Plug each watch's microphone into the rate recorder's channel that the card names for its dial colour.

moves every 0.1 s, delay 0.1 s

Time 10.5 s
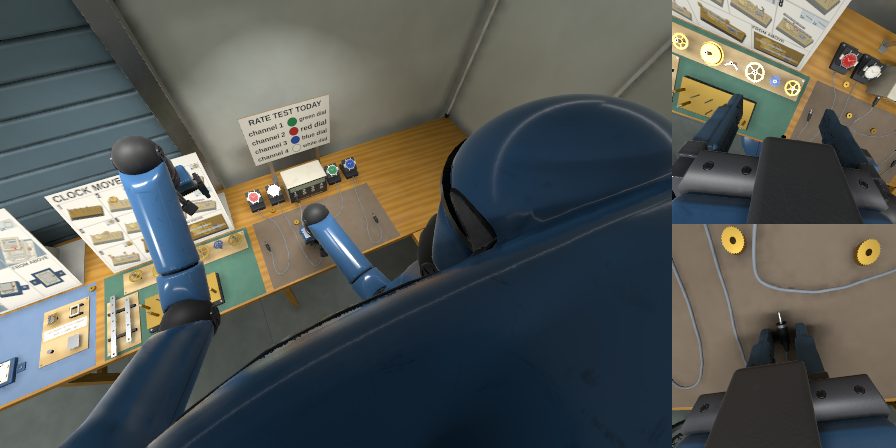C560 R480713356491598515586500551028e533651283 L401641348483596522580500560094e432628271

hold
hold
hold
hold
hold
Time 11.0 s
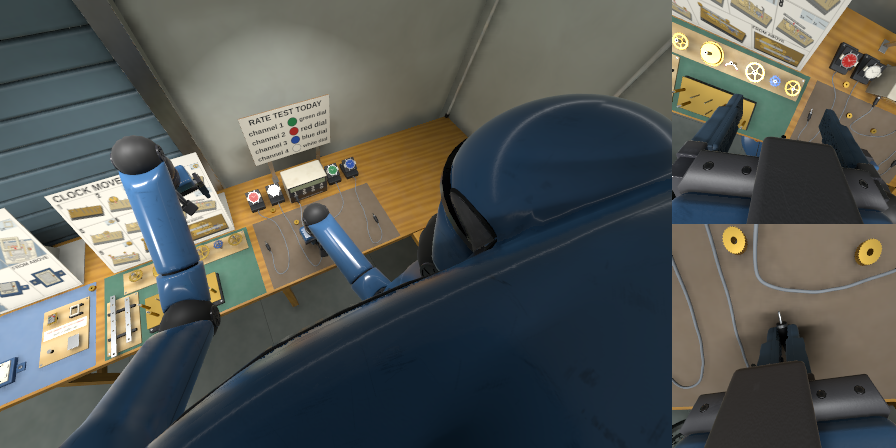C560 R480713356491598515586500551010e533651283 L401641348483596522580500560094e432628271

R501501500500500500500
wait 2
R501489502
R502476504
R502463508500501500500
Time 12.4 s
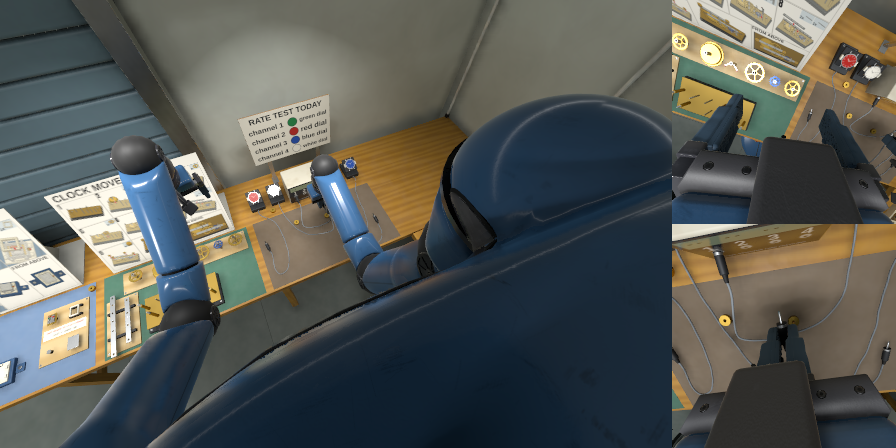C560 R488694388492599515590500544010e524645308 L401641347483596522580500560094e432628270

R504524533501502500500
R500524521
R497518512
R497510505
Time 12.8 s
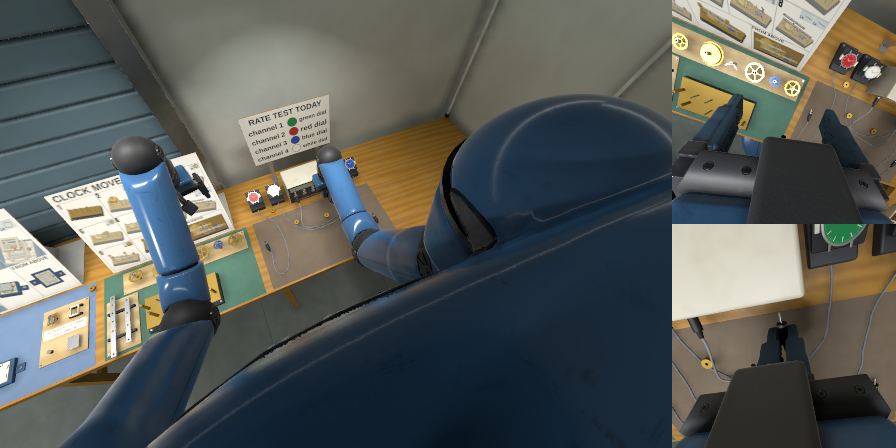C560 R490703401493599516591500542010e522641317 L401641348483596522580500560094e432628270

R499503500500500500500
hold
R500499499
hold
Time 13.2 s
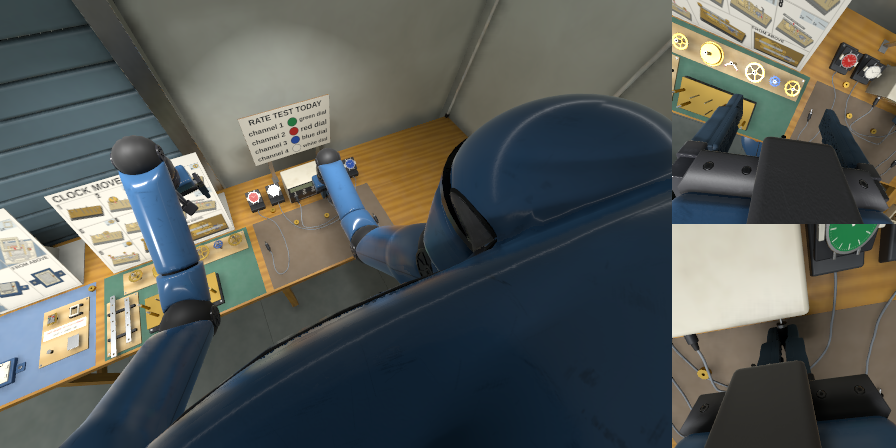C560 R489705402493598516591500542010e521640318 L401641348483596522580500560094e432628271

hold
R498500502
R497500504
R497499505
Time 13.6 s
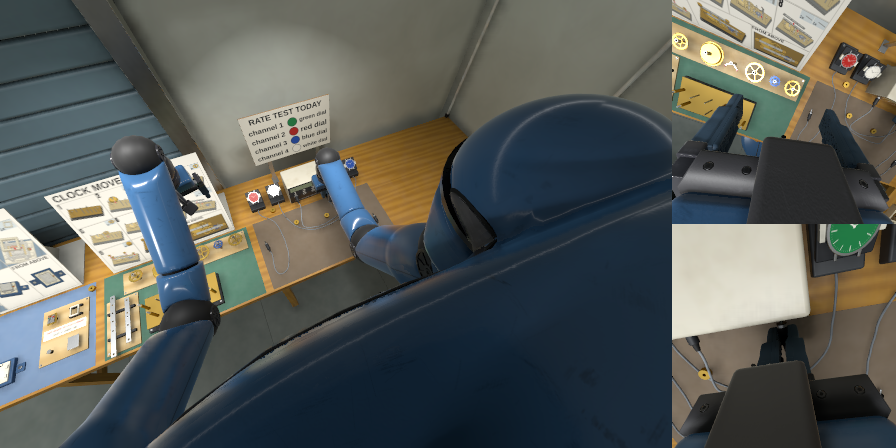C560 R489705402493599516591500542010e521640319 L401641348483596522580500560094e432628271

R497499506
R497500507
R496500509
R494500512
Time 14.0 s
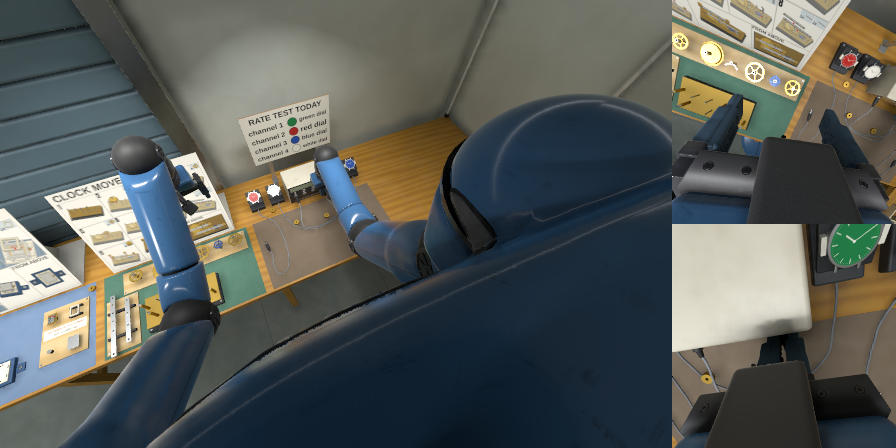C560 R487705406493599515591500542010e519638323 L401641348483596522580500560094e432628271

R494500512
R495500512
R497500508
R499500503
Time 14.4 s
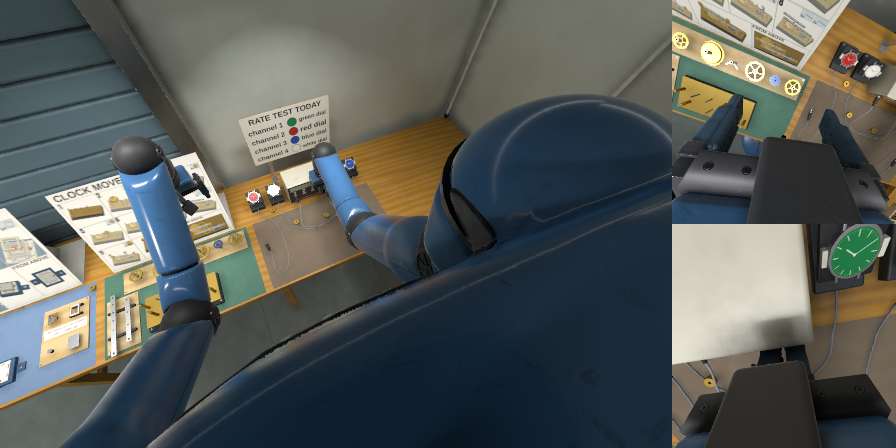C560 R486705407493599514591500542010e518636325 L401641348483596522580500560094e431628272

R501500499
R501500498
hold
hold
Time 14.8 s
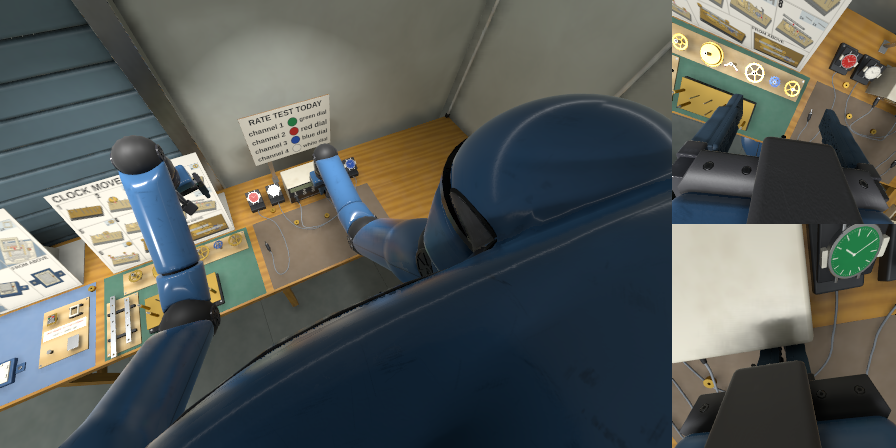C560 R487705406493598516591500542010e520638322 L401641347483596522580500560094e432628270

hold
hold
R500500499500500500518
R499500500
hold
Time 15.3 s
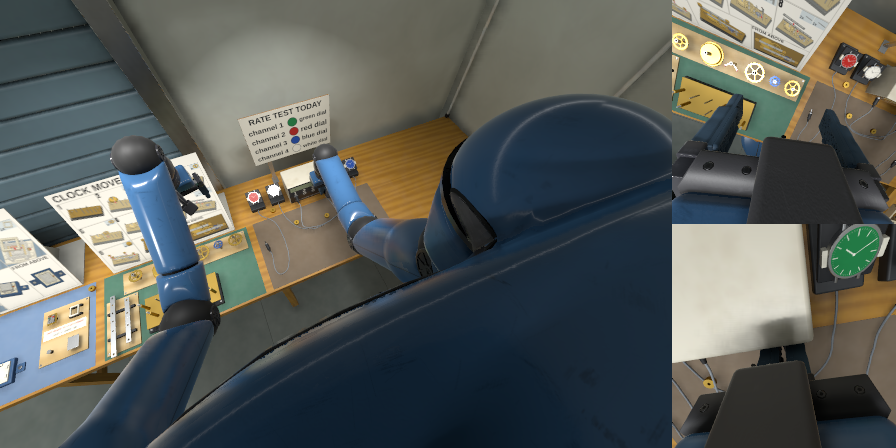C560 R487705406493598516591500542010e519637322 L401641348483596522580500560094e432628271

hold
hold
hold
hold
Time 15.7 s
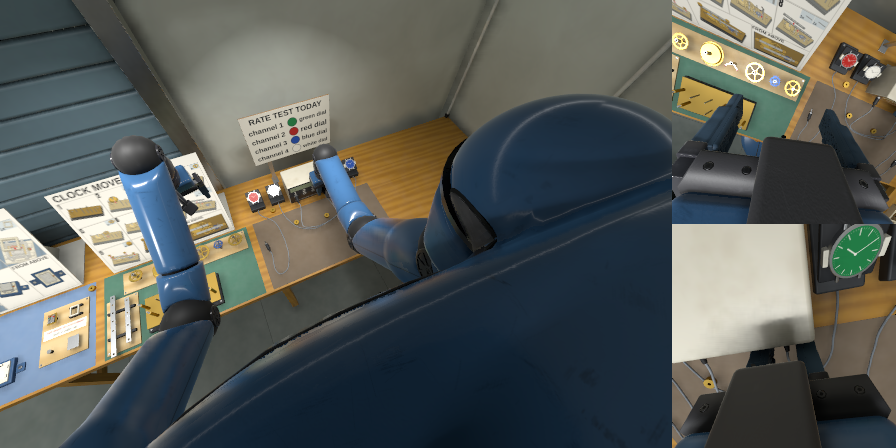C560 R487705406493598516591500542028e519637323 L401641348483596522580500560094e432628270

hold
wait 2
R499486496
R496475490
R484479478
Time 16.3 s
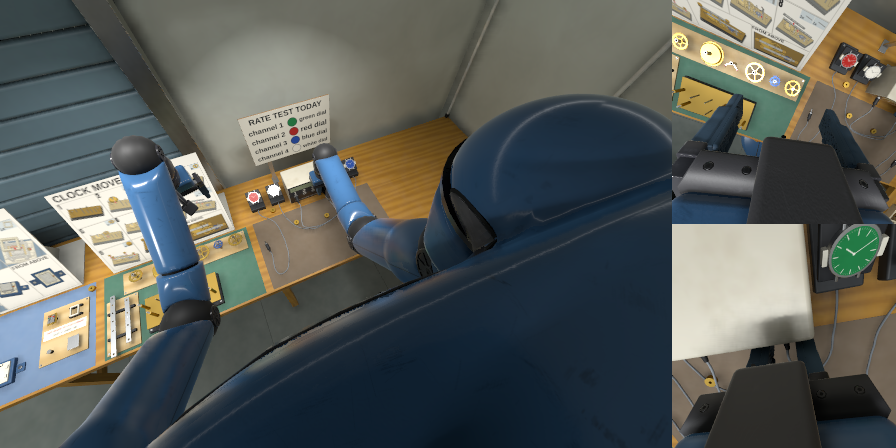C560 R486701405493598516591500542028e520639320 L401641347483596522580500560094e432628270

R473488466
R466495459499499500500
R465499458
R465501459500498500500
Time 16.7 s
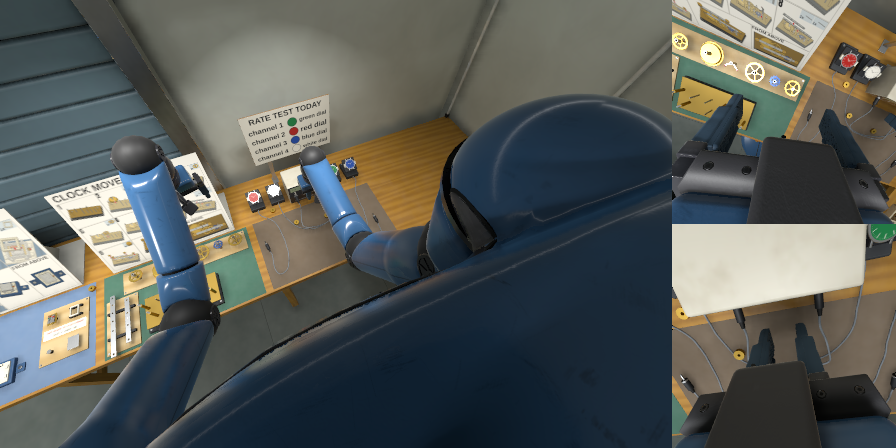C560 R474696390493598516591500542028e517643310 L401641348483596522580500560094e432628271

R466502460500497500500
R466504460499497500500
R466506460499498500500
R465507460500498501500
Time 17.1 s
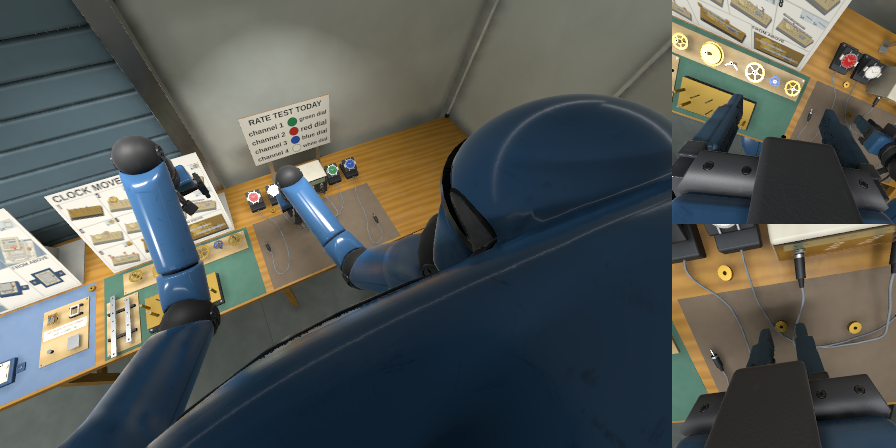C560 R459698372493599515589500546028e515645302 L401641348483596522580500560094e432628271

R466509460500497501500
R467510462500497500500
R470509465499498500500
R476506473499498501500
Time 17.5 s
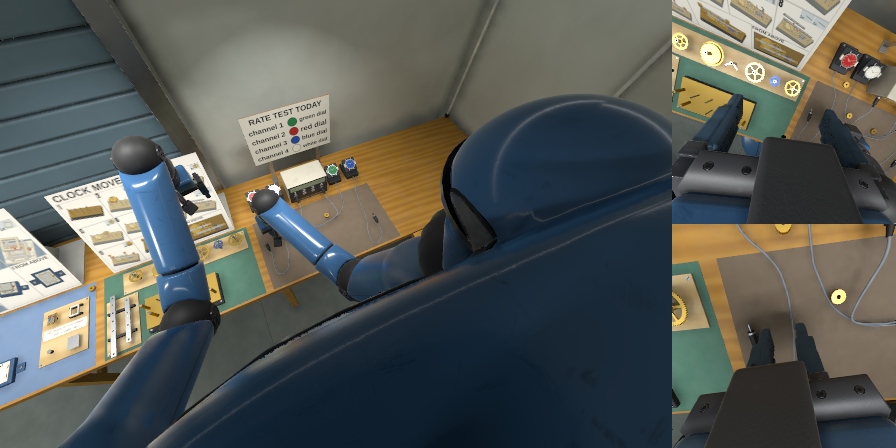C560 R444702355492598516587499549028e512646296 L401641348483596522580500560094e432628271

R484504482500498501500
R492502491
hold
hold
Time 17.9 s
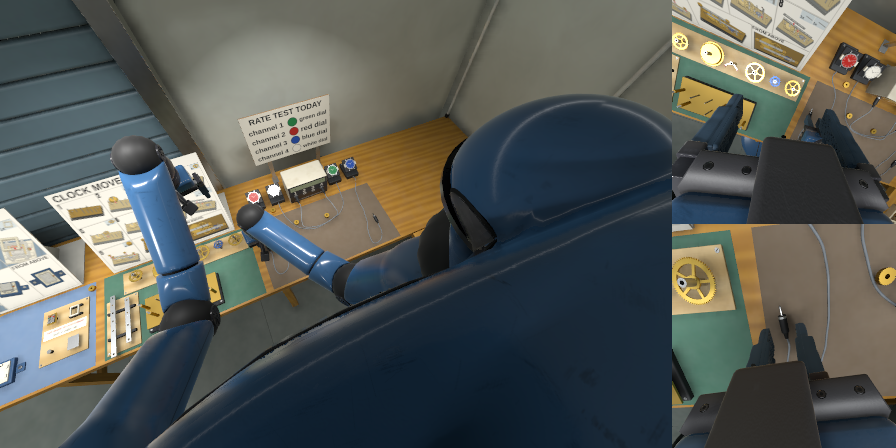C560 R438703348491598515586500550028e510645295 L401641348483596522580500560094e432628271

hold
R500507499500499500500
R500514499500497500500
R501518499499497500500
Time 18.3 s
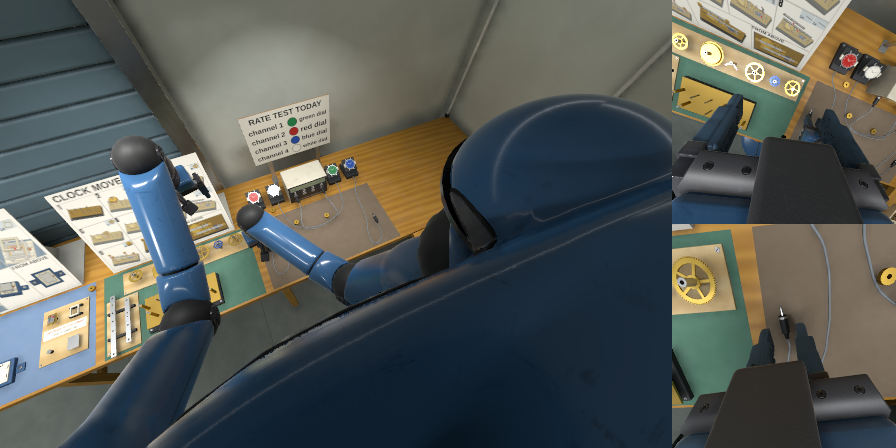C560 R438706348491598515586500551028e510645295 L401641348483596522580500560094e432628271

R501519500499498500500
R500515500500498500500
R500510500
R500505499
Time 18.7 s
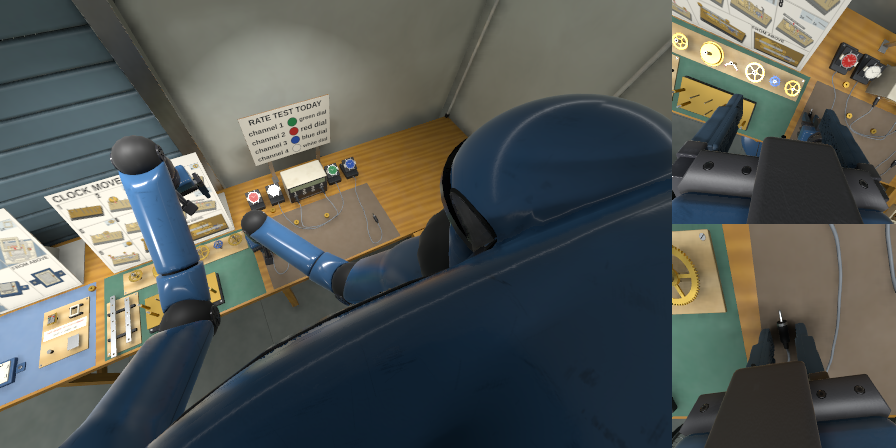C560 R439713348491599514584500554028e510645295 L401641348483596522580500560094e432628270

hold
hold
R501501500500500500471
hold
hold
